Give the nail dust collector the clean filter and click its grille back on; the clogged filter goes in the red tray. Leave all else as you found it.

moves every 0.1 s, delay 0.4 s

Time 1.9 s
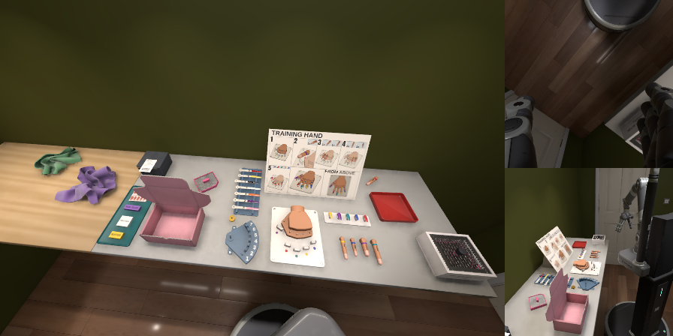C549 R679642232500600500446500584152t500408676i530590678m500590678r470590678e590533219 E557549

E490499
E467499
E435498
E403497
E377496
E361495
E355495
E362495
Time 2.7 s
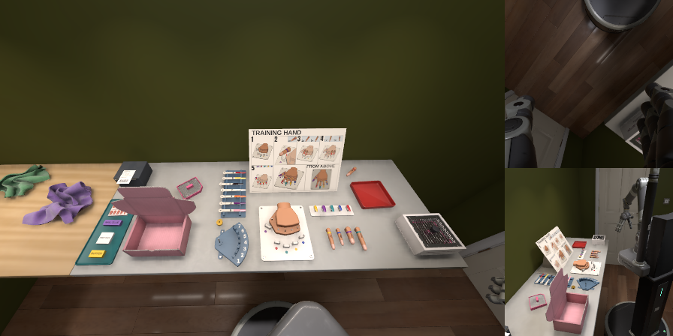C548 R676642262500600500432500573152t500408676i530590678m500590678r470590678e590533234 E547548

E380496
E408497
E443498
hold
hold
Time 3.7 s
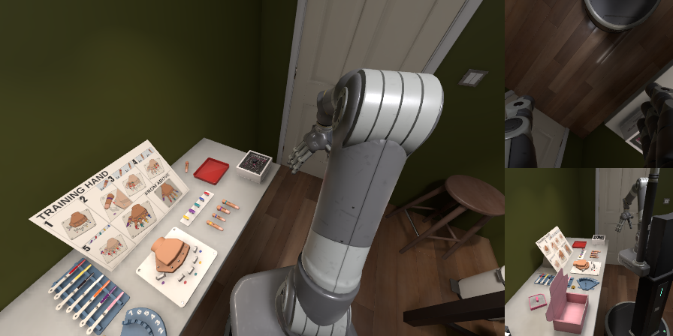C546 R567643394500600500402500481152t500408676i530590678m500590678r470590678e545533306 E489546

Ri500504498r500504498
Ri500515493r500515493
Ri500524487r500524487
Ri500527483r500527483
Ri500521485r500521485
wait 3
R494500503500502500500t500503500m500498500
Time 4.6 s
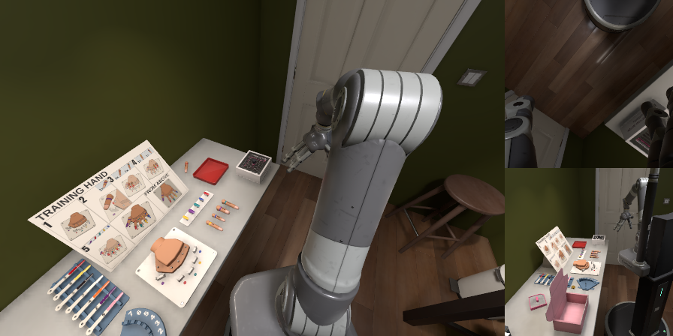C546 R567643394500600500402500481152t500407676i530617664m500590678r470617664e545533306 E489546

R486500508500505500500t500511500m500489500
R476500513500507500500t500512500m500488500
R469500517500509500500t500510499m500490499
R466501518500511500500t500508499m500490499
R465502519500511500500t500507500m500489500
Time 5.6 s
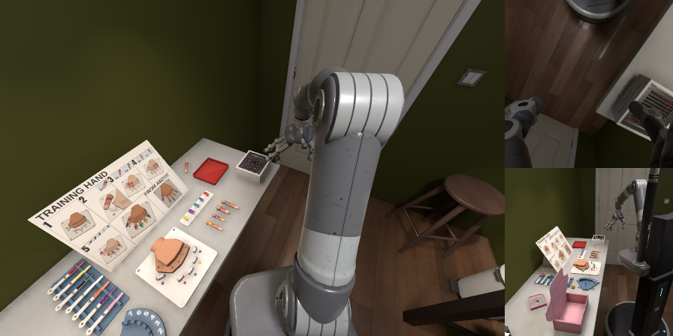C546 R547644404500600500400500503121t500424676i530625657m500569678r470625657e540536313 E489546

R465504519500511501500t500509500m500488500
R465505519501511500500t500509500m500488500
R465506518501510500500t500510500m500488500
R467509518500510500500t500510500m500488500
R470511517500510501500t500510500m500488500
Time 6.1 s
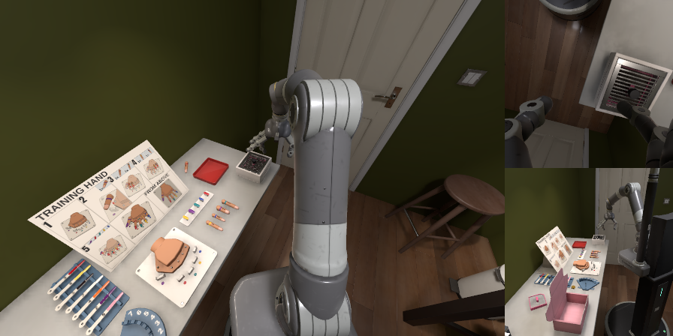C546 R528645415500600499403500525092t500435676i530625657m500551678r470625657e533542322 E489546

R479512512501507501500t500511500m500495500
R489511506501503500500t500511500m500495500
R495506503501501500500t500512500
R499502501t500512500
Rt500512500
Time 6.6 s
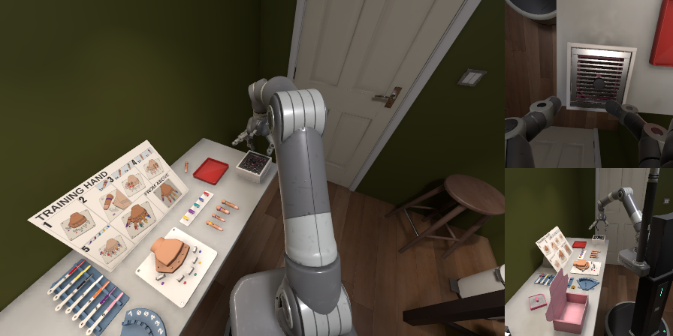C546 R509650425500600499410500544061t500448676i530625657m500533678r470625657e524551331 E489546

Rt500507498i500498501m500488497r500498501
Rt500503500i500499500m500499500r500499500
Rt500506499i500499500m500494499r500499500
R499503498t500502500i500502498m500506501r500502498
R496507496t500501500i500502499r500502499
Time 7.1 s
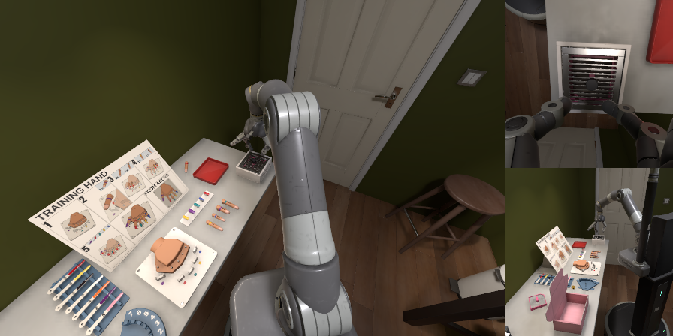C546 R507652426500600500411500546042t500465676i530625657m500529678r470625657e522553334 E489546

R494513494
R494520493
R495522495500499500500
R497519497
R499514499t500504500m500496500
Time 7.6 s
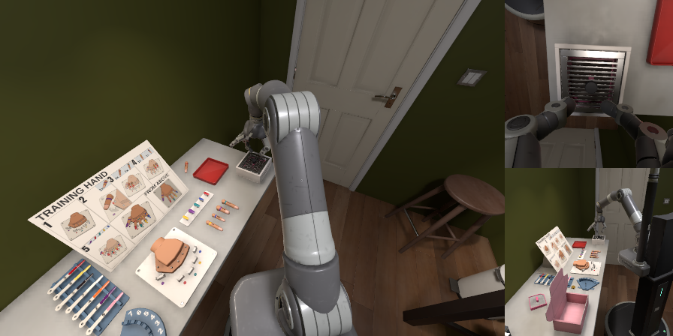C546 R506655425500600500411500545036t500469675i530626656m500528678r470626656e522552333 E489546

R500511500
R501508500t500504500m500496500
R500504500t500504500m500496500
Rt500504500m500496500
Rt500504500m500496500
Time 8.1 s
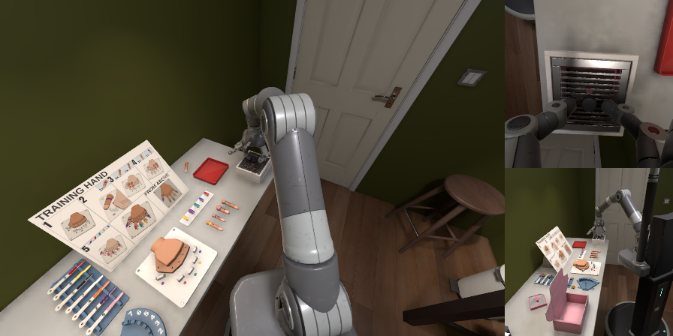C546 R505665423500600500411500545035t500470675i530625657m500528678r470625657e521554335 E489546

Rt500504500m500496500
Rt500504500m500496500
Rt500504500m500501500
Rt500504499i500499501m500492498r500499501
Rt500515494i500496503m500475489r500496503
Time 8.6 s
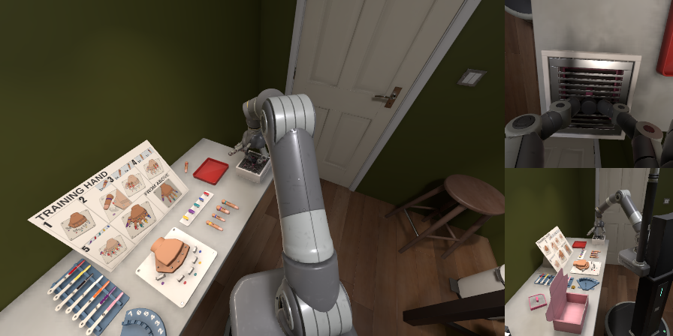C546 R505666423500600500411500545023t500476675i530625657m500522678r470625657e521555335 E489546

R500500500t500525488i500493506m500460479r500493506
Rt500528486i500492506m500457475r500492506
Rt500529486i500492506r500492506
Ri500492506r500492506
Ri500492505m500457476r500492505
Ri500492505r500492505
Ri500492505r500492505
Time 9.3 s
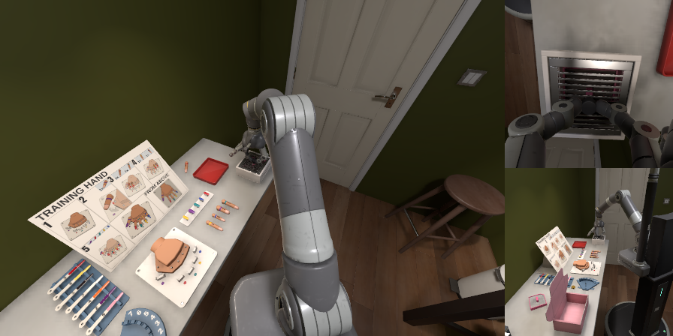C546 R505666423500600500411500545016t500479675i530619662m500519677r470619662e521555335 E489546

Ri500492505r500492505
Ri500492505r500492505
Ri500493504r500493504
R501498500
hold
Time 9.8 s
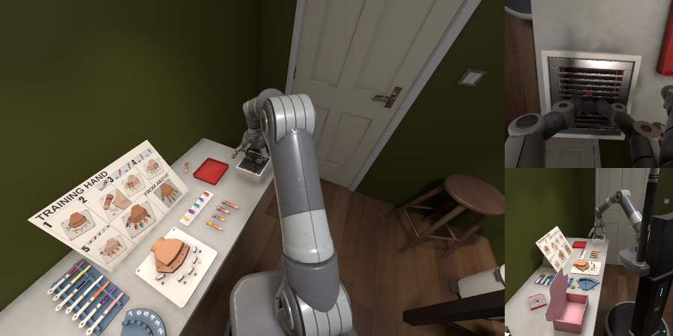C546 R505666423500600500411500545016t500479675i530606670m500519677r470606670e521555335 E489546

hold
hold
R500496500
R500495500
R500494499
R500494499
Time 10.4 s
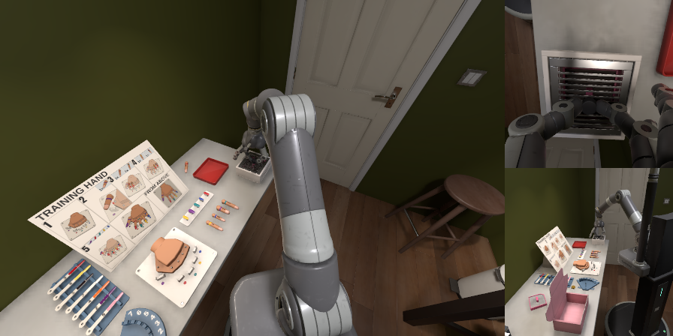C546 R505666423500600500411500545016t500480675i530597676m500519677r470597676e521555335 E489546

R500493500
R500492500
R500492500
R500495499
R500498499
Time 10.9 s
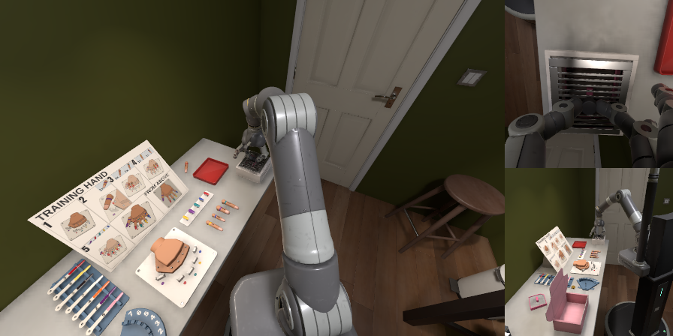C546 R505664423500600500411500545016t500480675i530597676m500519677r470597676e521554335 E489546

hold
hold
R500491500
R500481498
R498470491
R496464483
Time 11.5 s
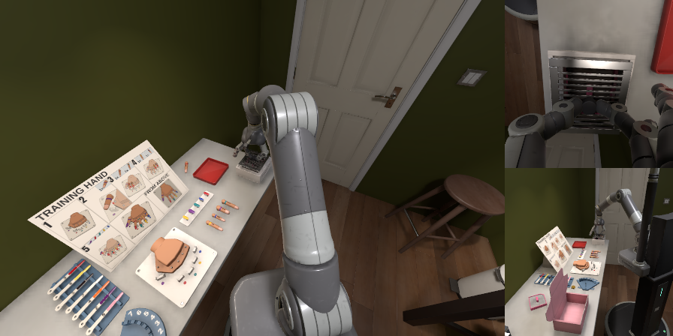C546 R505661423500600500411500545016t500480675i530597676m500519677r470597676e521553334 E489546

R493466471
R490475460
R489492454
R489509454499501500500
R489525459
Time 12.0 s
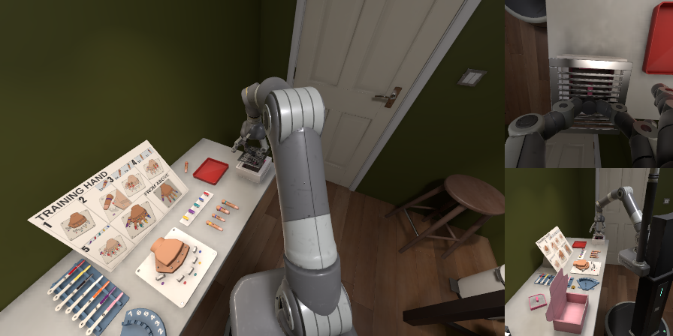C546 R504649419500600500411500545016t500480675i530597676m500519677r470597676e522547327 E489546

R491535465
R494543474
R496547482
R497546488
R498541493
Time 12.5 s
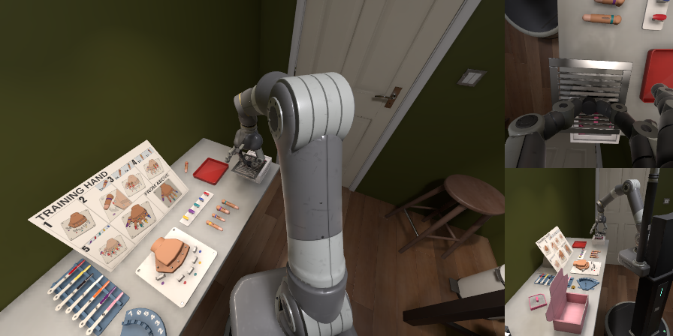C546 R498649396500600500411500546016t500480675i530597676m500519677r470597676e522536310 E489546

R499531496
R500520499e493507509
R500513500
R500510499
R501505500
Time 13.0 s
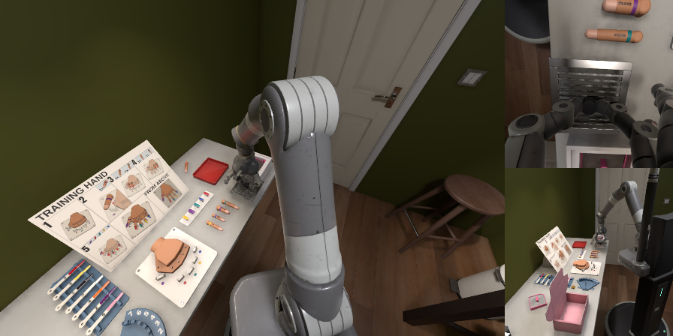C546 R496673386500600499411500546016t500480675i530597676m500519677r470597676e519540316 E489546

hold
R500499500
hold
hold
hold
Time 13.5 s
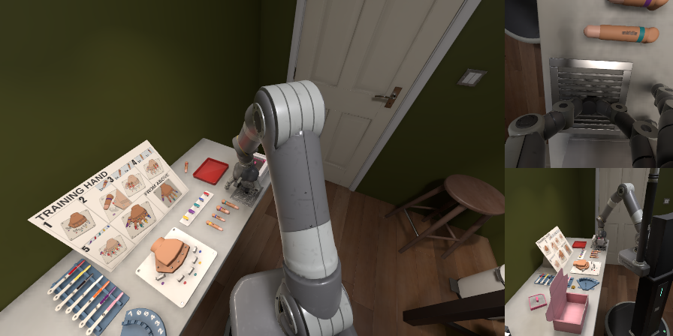C546 R496681386500600500411500545016t500480675i530597676m500519677r470597676e517542319 E489546

R500501500t500515494m500476490
Rt500499500m500499500
R500500500t500499500m500501500
R500498500t500498500m500502500
R500493500t500497500m500503500
R500486500t500500499m500499500
R500478501m500499500
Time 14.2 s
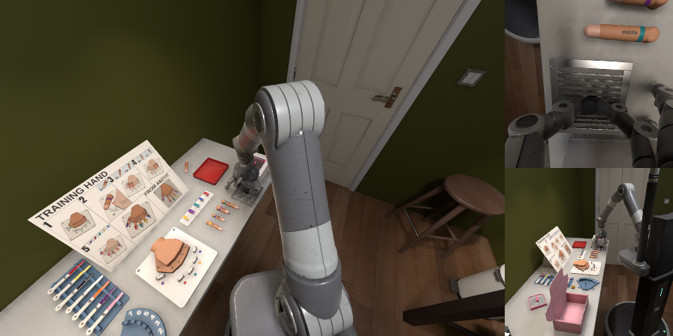C546 R496681386500600500411500545018t500478675i530597676m500520678r470597676e517542320 E489546

R501473504t500500501i500513492m500501500r500513492
R504469512t500498501i500516490r500516490
R506467523i500516490r500516490
R508472533i500515489r500515489
R510480540i500512491r500512491
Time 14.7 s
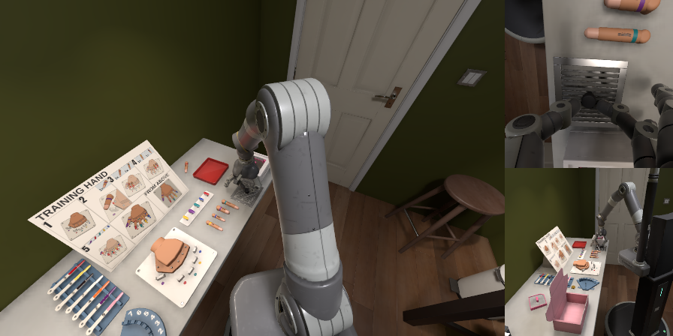C546 R496675386500600500411500545022t500476675i530597676m500521678r470597676e518540316 E489546

R511487544i500509493r500509493
R511492545
R511498543
R510503538
R507507526501499500500
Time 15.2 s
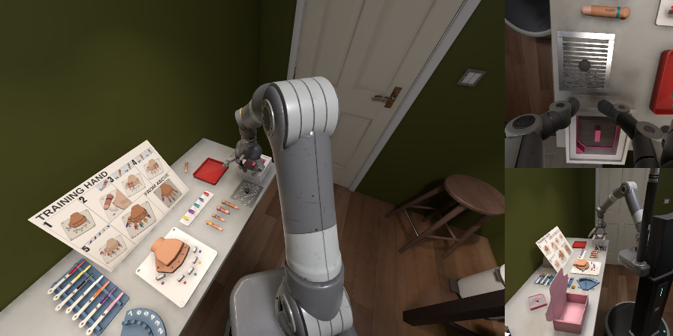C546 R499660400500600500411500545025t500475676i530620661m500523678r470620661e521541318 E489546

R504508515
R501504506
hold
hold
R500507500
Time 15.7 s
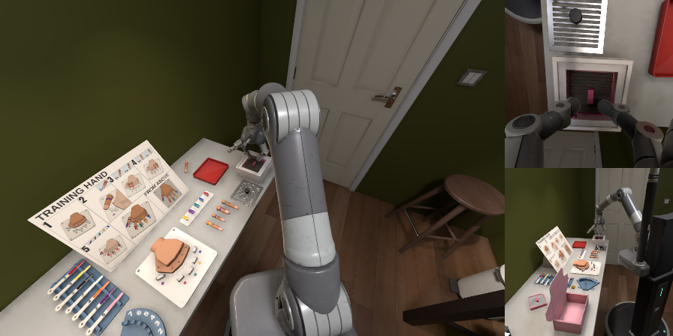C546 R504659421500600499411501545025t500475676i530625657m500523678r470625657e521552332 E489546

R500516500
R500521500
R500520500t500503500m500496500
R500516500t500504500
R500511500t500504500m500496500
